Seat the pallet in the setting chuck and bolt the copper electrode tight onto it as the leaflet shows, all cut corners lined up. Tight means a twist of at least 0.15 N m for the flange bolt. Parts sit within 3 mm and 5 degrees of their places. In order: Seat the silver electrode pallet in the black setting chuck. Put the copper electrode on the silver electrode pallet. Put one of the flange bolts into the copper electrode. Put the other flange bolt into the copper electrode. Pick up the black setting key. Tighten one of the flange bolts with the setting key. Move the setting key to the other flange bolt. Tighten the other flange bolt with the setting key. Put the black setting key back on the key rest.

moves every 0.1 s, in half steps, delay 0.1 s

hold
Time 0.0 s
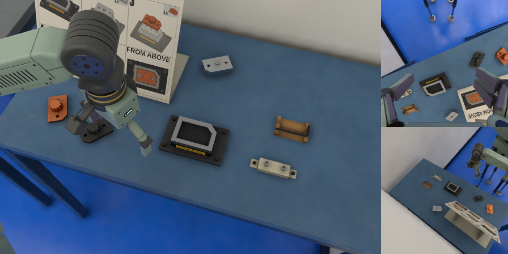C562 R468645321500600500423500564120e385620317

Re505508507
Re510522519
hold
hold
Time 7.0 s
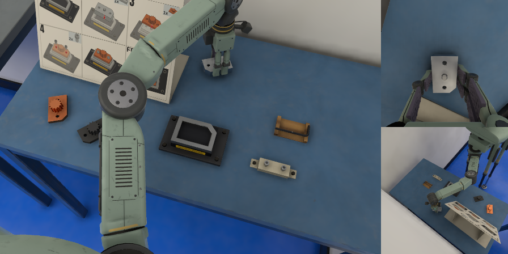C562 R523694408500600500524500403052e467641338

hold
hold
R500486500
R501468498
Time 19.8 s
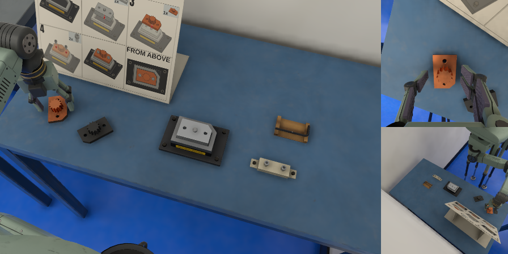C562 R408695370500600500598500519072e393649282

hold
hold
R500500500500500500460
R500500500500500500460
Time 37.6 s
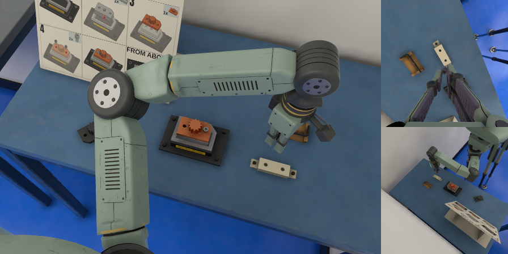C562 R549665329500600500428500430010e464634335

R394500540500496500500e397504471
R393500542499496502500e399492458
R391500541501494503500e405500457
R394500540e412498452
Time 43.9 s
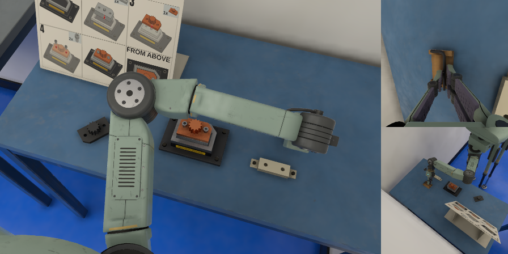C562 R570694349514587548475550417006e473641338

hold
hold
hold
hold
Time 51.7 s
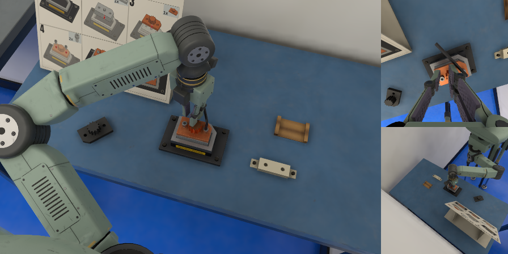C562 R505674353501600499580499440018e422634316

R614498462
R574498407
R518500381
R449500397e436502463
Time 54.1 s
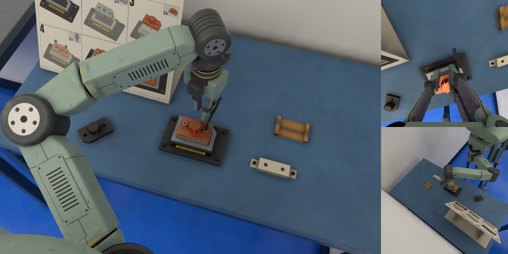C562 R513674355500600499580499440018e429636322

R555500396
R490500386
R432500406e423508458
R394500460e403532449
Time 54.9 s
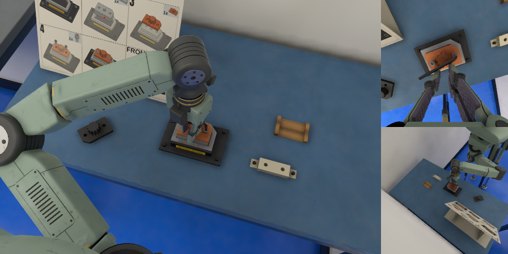C562 R501674342501600500580499440018e418638314

R586500584
R616500523e598488563
R615500460e581492547
R570498406e535490515
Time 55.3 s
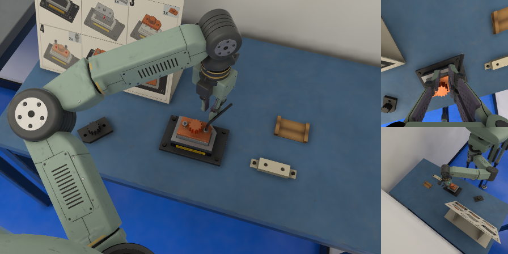C562 R517674354500600499580499440018e433633323

R521498383
R467500398
R441500429
R437500461
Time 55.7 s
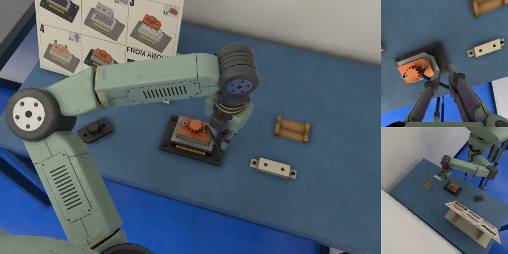C562 R519674333500600501580500440018e434631323

R452500484
R474500497
hold
R496500500
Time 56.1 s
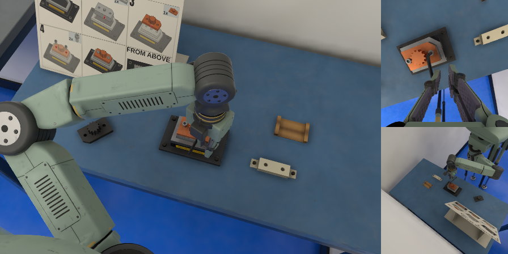C562 R511674330501600500580500440018e424633317

hold
R500500500
R510500494
R519496490
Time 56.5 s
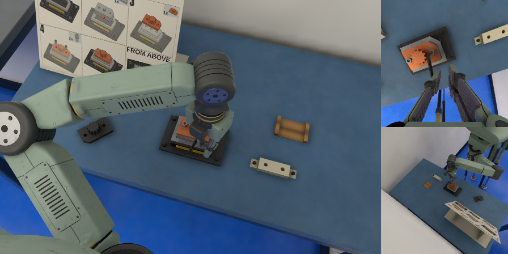C562 R511674330500600500580500440018e424633317

R521484491
R515470495
R500462500500494500500
R486462508500486500506
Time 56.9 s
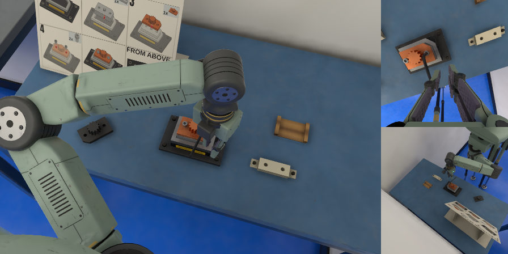C562 R515670328500600500580500440018e427630318

R470476520500474500500
R459496527500468500500
R467518520500476500500
R482530511500486500500
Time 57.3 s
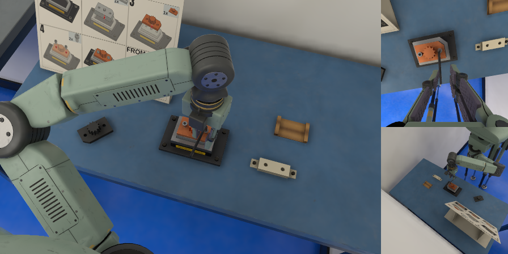C562 R508666332500600500590500456024e424628314

R495534504
R497530501
R498518499
R500506500
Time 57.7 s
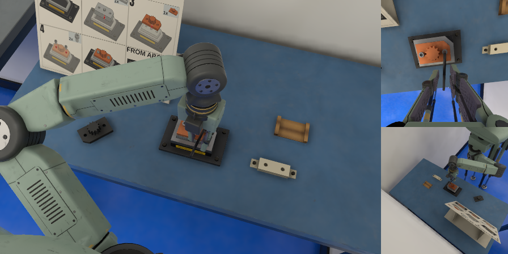C562 R507672333500600500591500459024e421630313

hold
R500500500500500500476
R500500500
hold
hold
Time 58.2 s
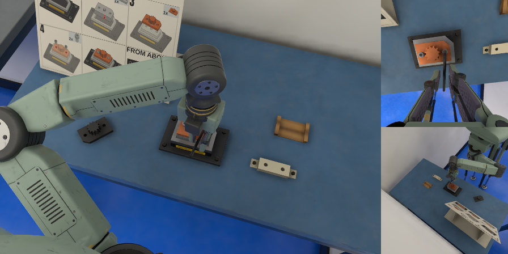C562 R507673333500600500591500459015e421631313

hold
hold
hold
hold
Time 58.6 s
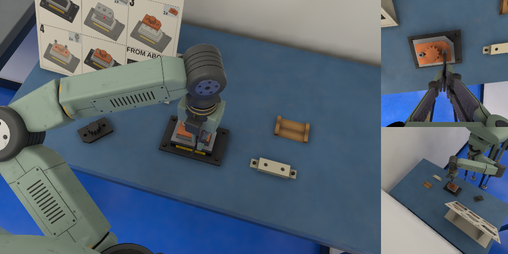C562 R507673333500600500591500459005e421631313

hold
hold
R497496505494516506500
R493494512487532511500
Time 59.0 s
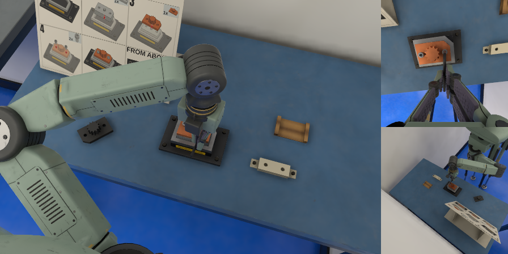C562 R507673333500600499591500458005e421631313

R490494513491540508500
R490498510498540503500
R488500509502540501500
R489500512500540500500e495496493
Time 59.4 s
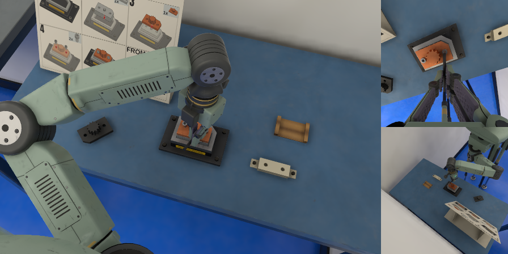C562 R505672335494600494576501435005e424633317

R490500510500538500500e494490490
R492500509502532501500
R494500506502520501500
hold
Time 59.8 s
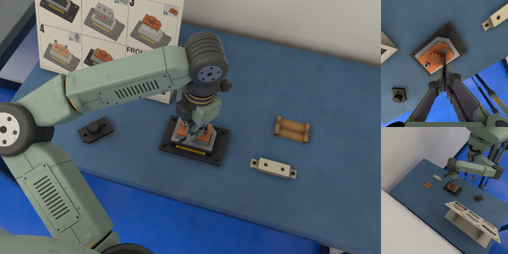C562 R503672337493600496559501419005e423633317

R499500502
hold
R499500502500500500500
R501500498500492500500
R503500495500484500500
R503498495502486501500
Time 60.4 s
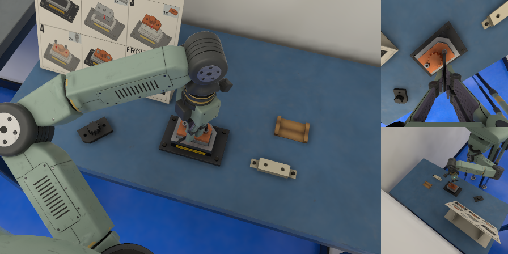C562 R503672337493600496559501419005e423633317

R501494498
R500490500500498500500
R500490500
R500492500
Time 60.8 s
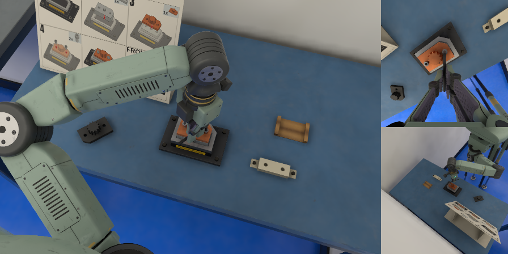C562 R504671336493600496564501423005e423632316

hold
hold
hold
R500490500
R498478499501496498500
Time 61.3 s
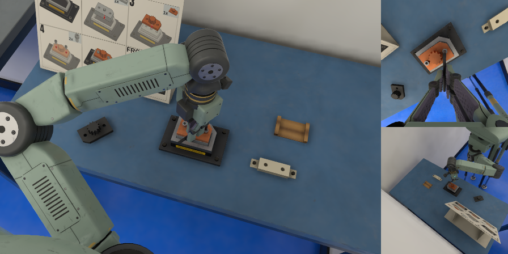C562 R504670336493600496564501423005e424631316

R490474497506480494500
R481482493511462488500
R473496491518442485500
R470508492525428484500e440492431
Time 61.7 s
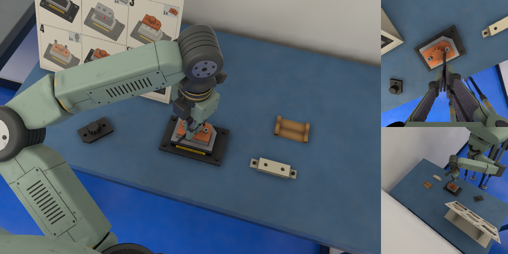C562 R502666336497600499574502433005e420629312

R475516495526428487500e453512454
R481520496522440490500e467514469
R491524499512464495500e482506483
R496524500505484499500e492502491
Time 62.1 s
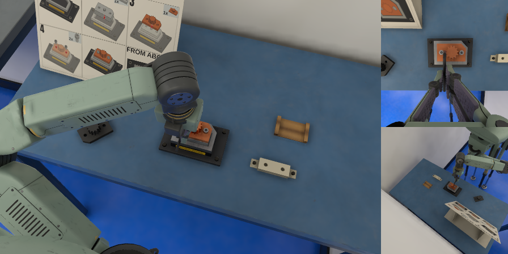C562 R497668334503598517597501475005e410630301

R500514500
hold
hold
R500506500
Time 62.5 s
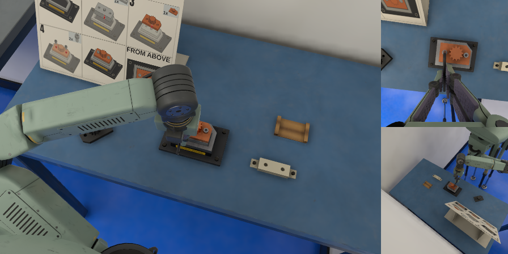C562 R496671334503598520598501482005e409630300

R500512500
R499512497
R498502496495500501500
R501494503479500504500
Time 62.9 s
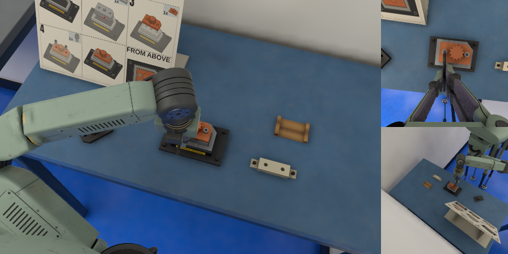C562 R496673334503598520598501482005e409631300

R501488510465500508500
R503488511463500509500
R503492511469500505500
R500496507482500503500
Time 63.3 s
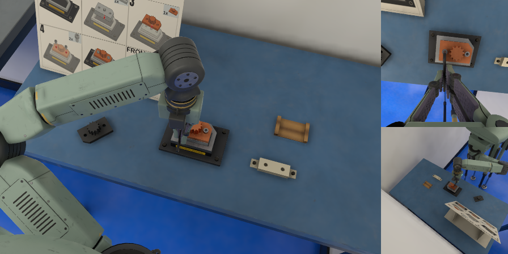C562 R497671336498600498598501482005e414629306

R501500503
hold
hold
R500500500500500500512
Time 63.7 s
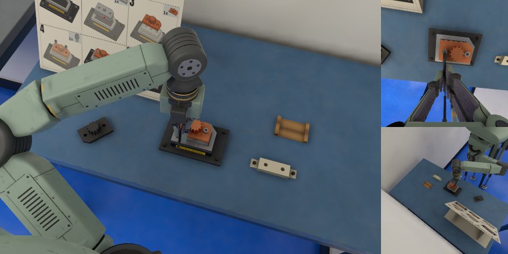C562 R497671337497600493598501482005e417629308

hold
hold
hold
hold
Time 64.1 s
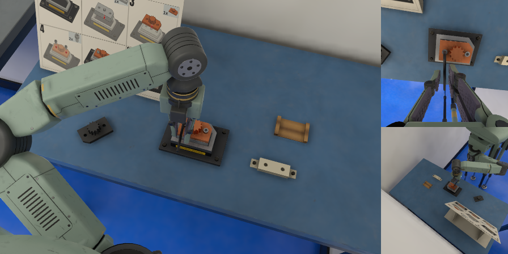C562 R497671337497600493598501482018e417629308

hold
R500494500
R500482500
R506470501500504500500
R518464501503510499500
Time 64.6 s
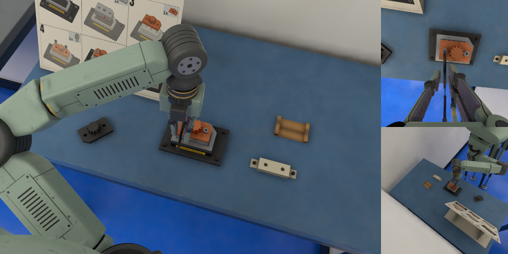C562 R497668337497600493598501481018e417629308

R534474501506522497500
R547490502509532496500
R549512503508532493500
R534538501505522496500
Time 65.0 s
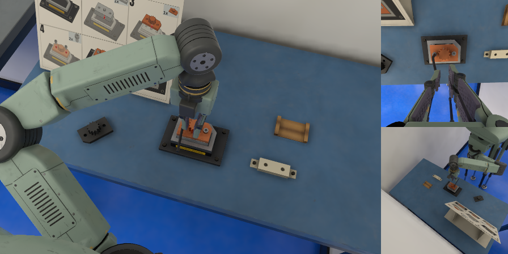C562 R504664337498600498594501465018e421627311

R516550500504512498500
R504542500
R500526500
hold
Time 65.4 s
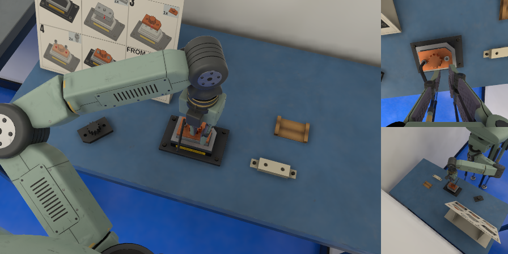C562 R507673337500600500591500458018e423631315

hold
hold
R484500491
R463500484
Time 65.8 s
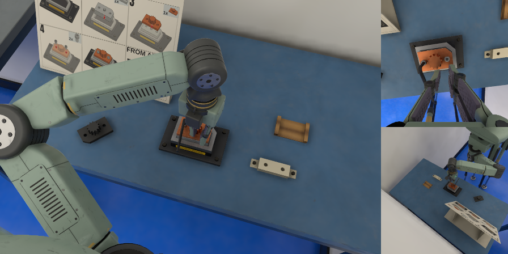C562 R507674337500600500591500458018e422632315

R425500494
R398500517
R407500562e454514455
R447500601e496492491
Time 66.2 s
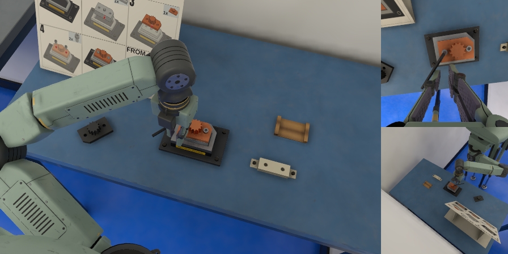C562 R491674338501600500591500458018e411636307

R510500614
R565500600
R606500545
R621500487e578492561
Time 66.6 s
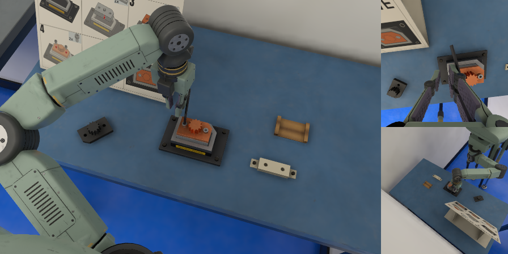C562 R495674359500600499591499458018e417634312

R591500426e540494527
R540500391e496490491
R471498391e447496456
R417498415e413504427
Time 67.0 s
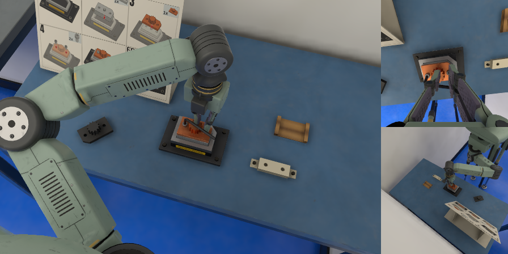C562 R510674343500600501591501458018e426632318

R386500474e408518419
R389500536
R428502590
R482500616
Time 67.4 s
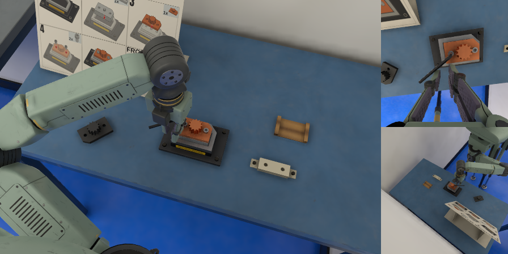C562 R488674342501600501591500458018e410635304

R550500602
R597500568
R618500503
R606500444
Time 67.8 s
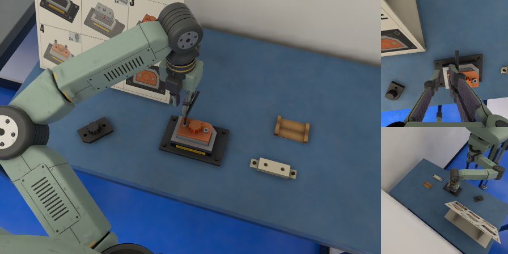C562 R500674359500600499591499458018e421635316

R555500396
R494498381
R431500407
R392500452
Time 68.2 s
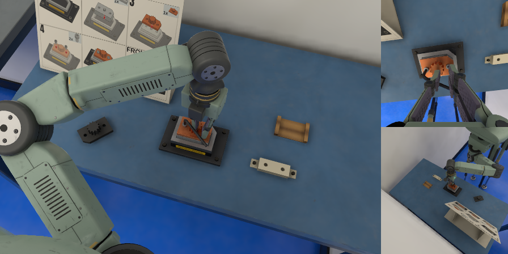C562 R507674339500600501590501457018e424631316

R388500518
R407500573e461542480
R468500608e515522530
R527502613
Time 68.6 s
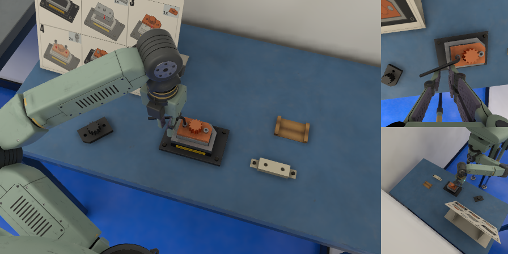C562 R487673345501600500591499458018e409638305

R585500581
R614500526
R608500461
R578500409
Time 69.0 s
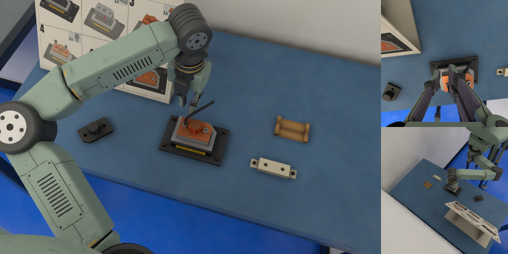C562 R504674358500600499591500458018e424636318

R510498386
R451498393
R401500439
R381500494
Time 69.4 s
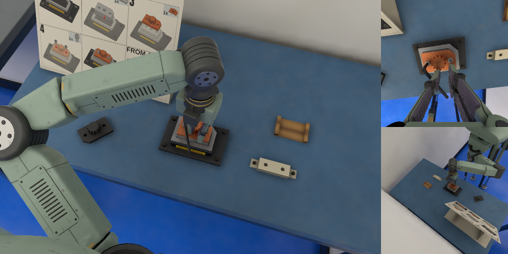C562 R503674337500600501591501458018e421633315

R403500557e450510450
R441500602e494492490
R509500613
R567502596
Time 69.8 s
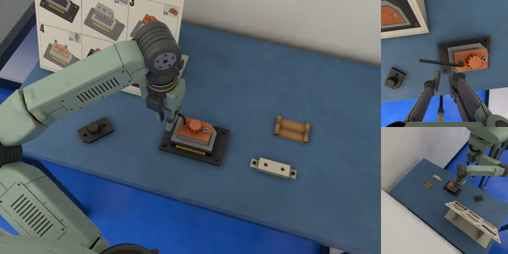C562 R487674350501600500591499458018e410636305

R609500544
R616500484e575490557
R587498425e538496526
R541500392
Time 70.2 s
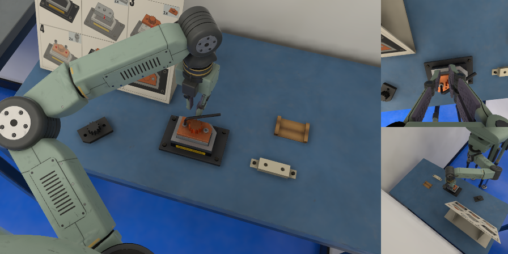C562 R508674355500600499591500458018e426633319

R490500393
R456498417
R446500450
R457500475e459500463
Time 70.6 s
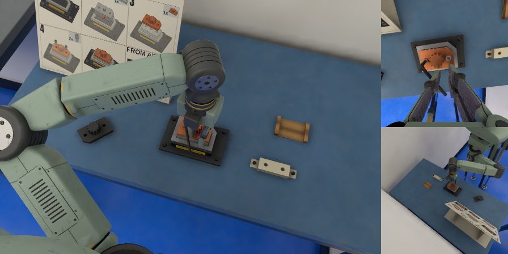C562 R505674336500600501591500458018e421632314

R475500490e478490474
R490500497e493492489
hold
hold
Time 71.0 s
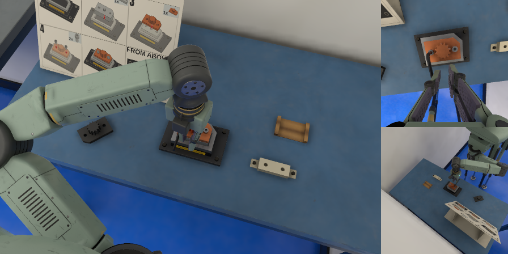C562 R501674334500600500591500458018e416632309

R510500499
R521496496
R524484495
R515470497498500499500
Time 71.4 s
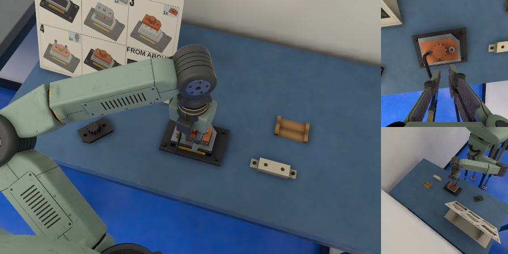C562 R504673333500600500591500458018e418631310

R500452500496496491500
R486442504492492482508
R467454509486488464500
R454476512481484450500
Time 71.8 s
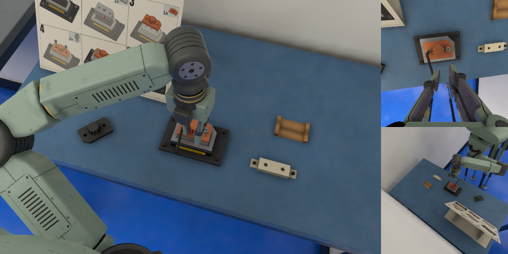C562 R503663333509600496592490461022e417629309

R445490515478480439500
R445496515479480437500
R452504511481480436500
R457516510484482435500
